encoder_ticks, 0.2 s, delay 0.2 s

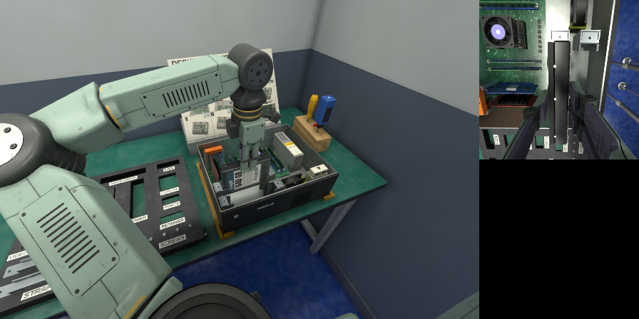R joints -37 110 71 117 63 97 4, 575 -180 147, 0 0 -100, -100 -1 0, 26. Torso joints 614. Base. Camera 233 -30 513, 67 -26 -69, -36 -93 0
1632,3303,2853,3376,2767,3150,2096,26,614,0,0,2048

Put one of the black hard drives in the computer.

1631,3268,2912,3420,2824,3103,2080,10,614,0,0,2048
